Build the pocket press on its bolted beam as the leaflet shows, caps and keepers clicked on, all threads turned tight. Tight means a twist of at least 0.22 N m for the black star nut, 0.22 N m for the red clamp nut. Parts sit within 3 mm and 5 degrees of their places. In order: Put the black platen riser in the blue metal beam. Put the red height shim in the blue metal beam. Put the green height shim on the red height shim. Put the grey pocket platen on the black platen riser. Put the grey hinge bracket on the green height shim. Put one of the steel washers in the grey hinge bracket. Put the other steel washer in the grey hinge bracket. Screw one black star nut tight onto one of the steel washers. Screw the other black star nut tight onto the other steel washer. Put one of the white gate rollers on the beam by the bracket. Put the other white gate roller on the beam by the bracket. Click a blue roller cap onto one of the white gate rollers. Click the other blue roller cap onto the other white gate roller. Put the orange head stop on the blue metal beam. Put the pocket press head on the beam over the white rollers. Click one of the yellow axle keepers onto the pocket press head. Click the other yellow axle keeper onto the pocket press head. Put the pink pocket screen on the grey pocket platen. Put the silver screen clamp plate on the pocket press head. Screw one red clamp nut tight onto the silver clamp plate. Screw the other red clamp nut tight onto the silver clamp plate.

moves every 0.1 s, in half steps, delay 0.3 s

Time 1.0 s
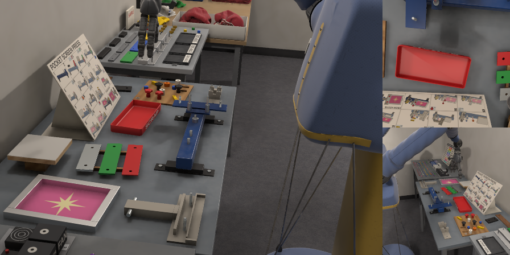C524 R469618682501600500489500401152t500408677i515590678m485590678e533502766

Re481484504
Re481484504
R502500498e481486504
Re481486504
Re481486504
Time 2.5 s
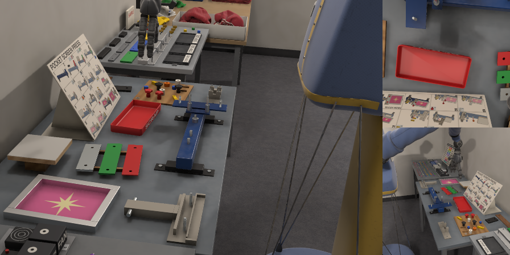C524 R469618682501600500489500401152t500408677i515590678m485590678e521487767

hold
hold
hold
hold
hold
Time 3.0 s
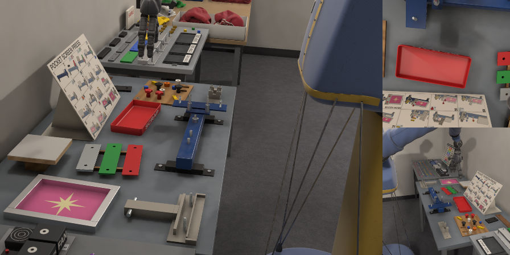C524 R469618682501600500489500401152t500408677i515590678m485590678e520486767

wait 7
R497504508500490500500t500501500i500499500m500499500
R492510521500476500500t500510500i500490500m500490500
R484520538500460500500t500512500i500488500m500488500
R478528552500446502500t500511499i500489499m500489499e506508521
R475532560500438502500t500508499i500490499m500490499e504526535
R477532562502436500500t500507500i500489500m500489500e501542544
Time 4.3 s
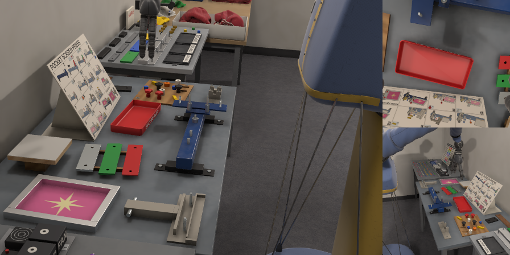C524 R468619685501600500501500400147t500414677i515584679m485584679e521486768

R477536564502436500500t500506500i500488500m500488500e499558550
R473534561500436502500t500506500i500488500m500488500e501554546
R475534562500434502500t500507500i500488500m500488500e504544539
R475532562502434502500t500508500i500488500m500488500e504550541
R477532562502434502500t500508500i500488500m500488500e504550539
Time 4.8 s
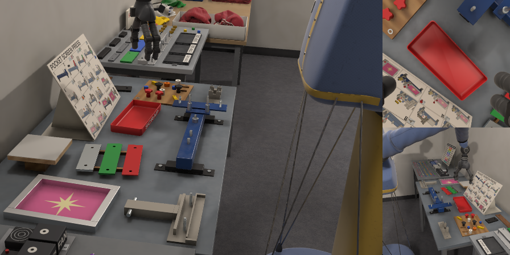C524 R461629701501600500554500416116t500427677i515566678m485566678e522494777

R475532562502434500500t500509500i500488498m500488498e504558541
R475532562502436500500t500509500i500488493m500488493e505546533
R475534562500436502500t500510500i500489488m500489488e507546533
R475532562500434502500t500510500i500494493m500494493e509542531
R475534562500434502500t500510498i500497495m500497495e506536523
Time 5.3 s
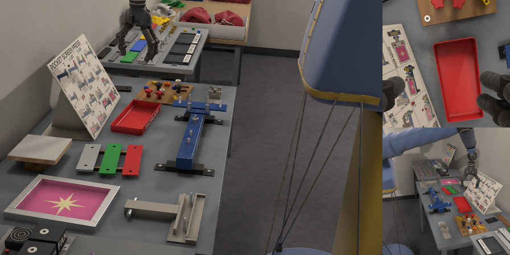C524 R454638718501600500592499462086t500439677i515548677m485548677e523506788

R475532562502436502500t500512490e506538523
R475532562502436502500t500510493i500498499m500498499e504544523
R475534564502434502500t500511501i500492497m500492497e504540521
R475532564500434502500t500500498i500500499m500500499e504544521
R475532562500434500500t500504496i500499500m500499500e502540516
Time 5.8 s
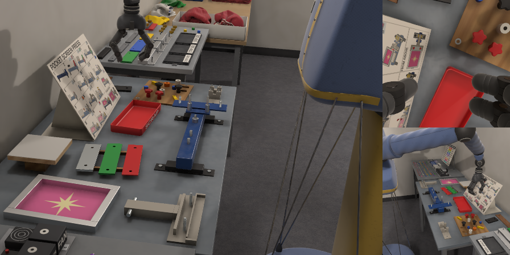C524 R447648735500600500598500520059t500456671i515538667m485538667e526515795

R475534562502434502500t500510493i500495499m500495499e500544514
R475532562502434502500t500499496i500502500m500502500e501540512
R475532562502436502500i500504500m500504500e499534508
R477534562500436500500t500493499e497542508
R478536558500434502500e494540503
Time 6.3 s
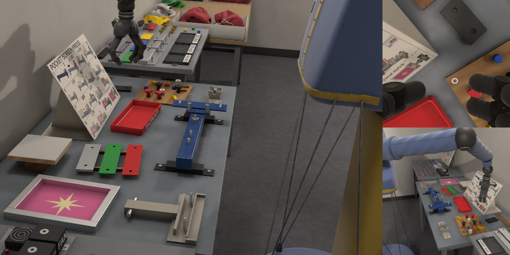C524 R440658753500600500570500572043t500467666i515533665m485533665e527525800

R478540552500434502500e492544501
R481544546502438502500e488546497
R486548537502454502500e490544497
R491552527502474502500
R496558518
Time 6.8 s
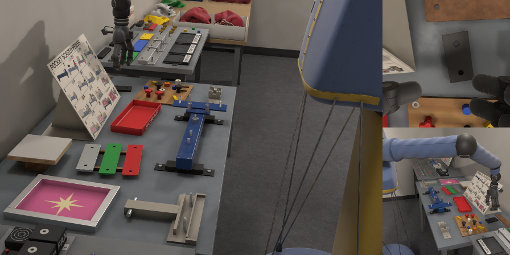C524 R433668768501600499518501598055t500460665i515538666m485538666e527534802

R495558510
R500550504
R500534500500498502500
R502516498
R502502498
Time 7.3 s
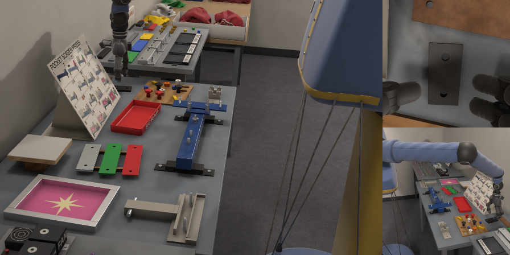C524 R431684774501600500501500600055t500460665i515538666m485538666e524543801

hold
hold
hold
hold
R502494496
hold
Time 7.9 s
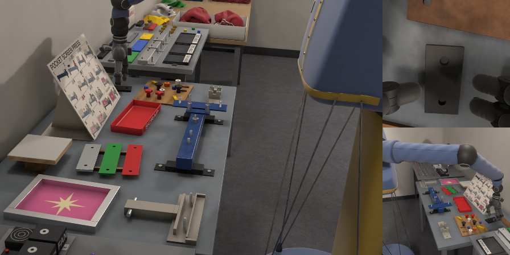C524 R431687775500600500500500600055t500460665i515538666m485538666e523547800

R502494496
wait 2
R503504494
R503514490
R503524492
R502526496
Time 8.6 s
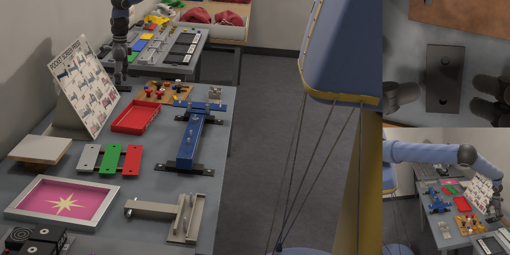C524 R431687774500600500500500600055t500460665i515538666m485538666e523546800

R502522498
R502514498
hold
hold
Rt500502498i500496495m500496495
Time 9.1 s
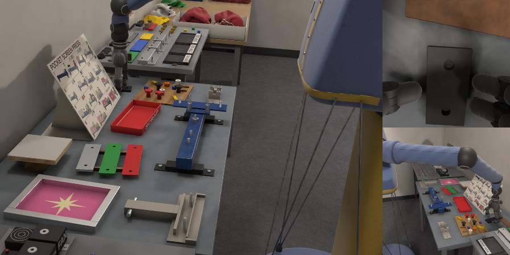C524 R431693773500600500500500600055t500460665i515538666m485538666e522550799

Rt500505494i500495494m500495494
Ri500495495m500495495
Ri500496498m500496498
Ri500495500m500495500
Rt500501500
Rt500502500i500495500m500501500
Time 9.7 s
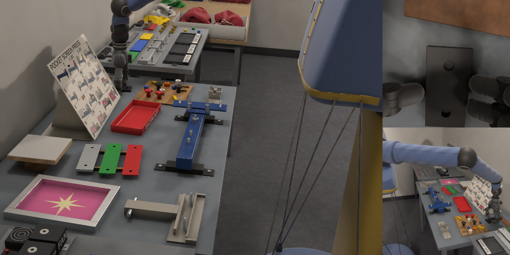C524 R431694773500600500500500600046t500465660i515533660m485533660e522551799

Rt500498501i500499500
Rt500506499i500494498m500494498
Rt500515495i500488495m500486495
hold
Rt500516493i500487494m500487495
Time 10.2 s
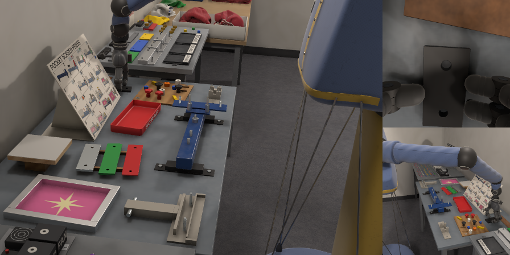C524 R431694773500600500500500600043t500465659i515529660m485531660e522551799

hold
Ri500486494m500486495
Rt500517492
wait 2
R502496498t500518491i500485493m500485494
R502496498502500500500
R502494498t500519491i500484493m500484494
hold
Rt500520490i500483492m500483493
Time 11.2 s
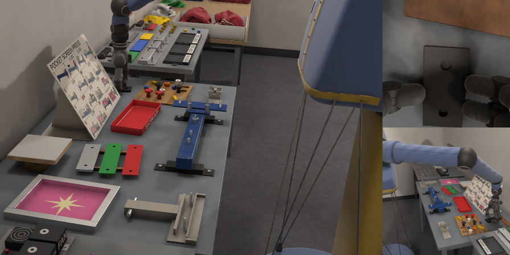C524 R431694773500600499500501600041t500465659i515529660m485529660e522551799

hold
Rt500521489i500483492m500483493
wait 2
R500490498
R502486498
R502478498
R502468498
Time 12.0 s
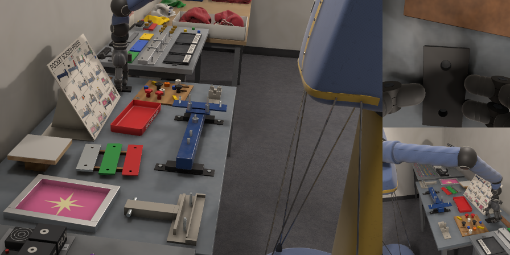C524 R431694773500600500500500600041t500465660i515529660m485529660e522550799

R500444498
R502424496
R507402487
R515392473500502498500e512446505
R530410443500518498500e512456505
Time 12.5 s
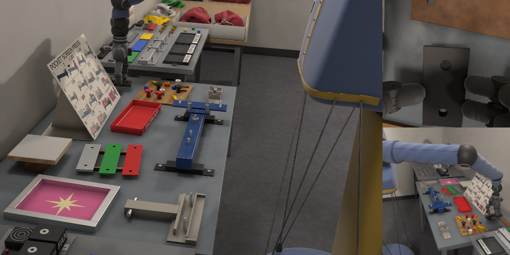C524 R431685773500600500500500600041t500465660i515529660m485529660e523546800

R546444412500534498500e506480503
R556476391500540498500e498500498
R559490384500538498500e493506493
R561498382498538498500e487512489
R563498384498538498500
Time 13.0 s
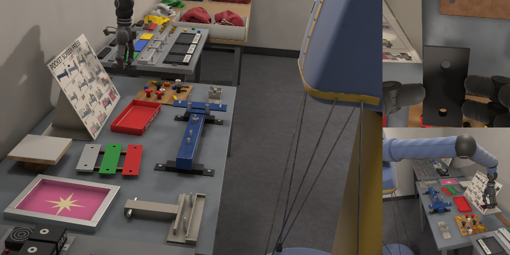C524 R438665760500600500516500599041t500465660i515529660m485529660e528535804

R563496384498538498500
R561496384498538500500
R561498382500538500500
R561498384500538498500e466514464
R561498384498538498500e463512456
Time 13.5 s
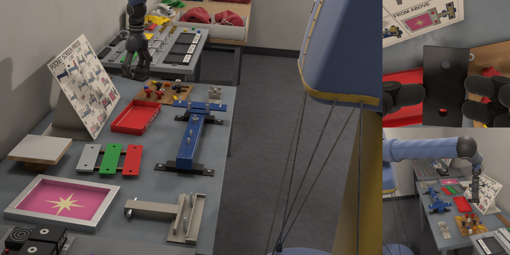C524 R454665730500600500549500587041t500465660i515529660m485529660e525536801

R561498384498538498500
R561498384498538498500
R561496384498538500500e456510437
R561498384500538500500e452484424
R561496384500538500500e451482414
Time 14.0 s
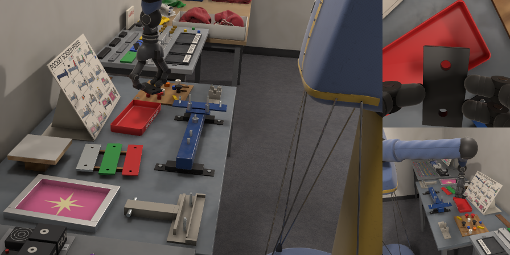C524 R469665700500600500576500565041t500465660i515529660m485529660e516540790

R561496384500538498500e454500419
R561498386498538498500e458518419
R561498386498538500500e459518413
R561496384498538500500e461486397
R563498384500538498500t500522488i500483493e462480387
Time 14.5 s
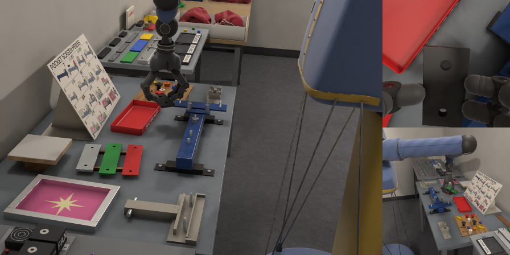C524 R484665670500600500593500536041t500465660i515529660m485529660e503538770

R561496386500538498500e467498392
R556496395500534500500e474516407
R548500409498530500500e481522417
R538504432498524500500
R525512452500516500500
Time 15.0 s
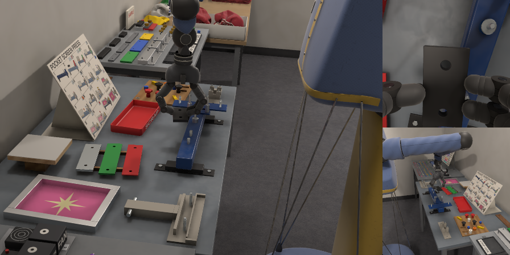C524 R500665640500600500600500502041t500465660i515529660m485529660e492537741

R515522473500508500500
R507522489
R504514496
hold
hold
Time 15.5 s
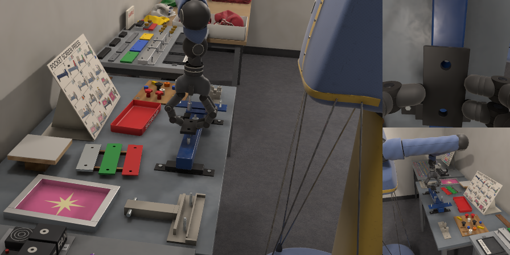C524 R507668627500600500599500486041t500466660i515529660m485529660e489542725

hold
R500506496
R500516496502500502500
R502520496
R500516498
R502514498
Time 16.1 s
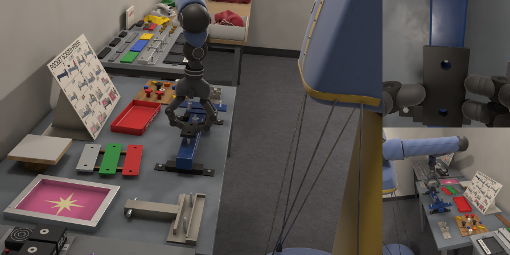C524 R507671626500600500599500486041t500466660i515529660m485529660e488545724

R502516498
R502524498
R502532500t500521490i500482492m500482492
R502532500
hold
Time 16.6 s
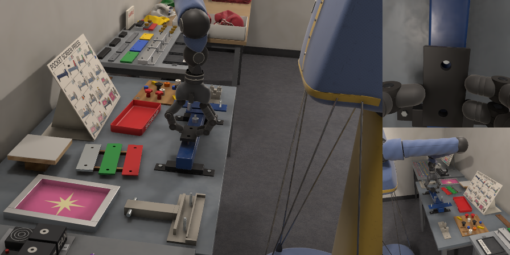C524 R507674626499600500599501486041t500465659i515529660m485529660e488547723

hold
R502518500
R502506500
R502494500
R502482500
R504472498e502478504
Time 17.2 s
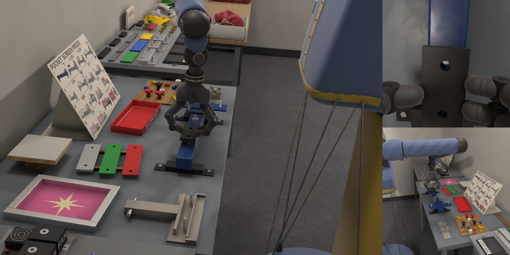C524 R507674626499600500599501486042t500464658i515529658m485529658e488548723

R504470498e502476504
R504480498
R502492498
hold
hold
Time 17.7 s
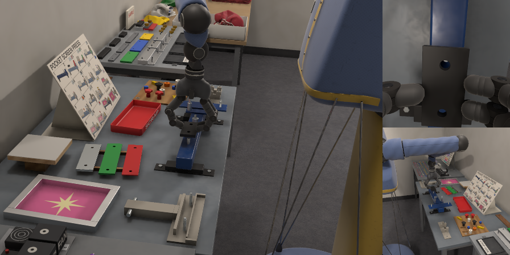C524 R507670626499600500599501486041t500465660i515528659m485528659e488544723

hold
hold
hold
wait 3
R502510498
R504522498502498502500
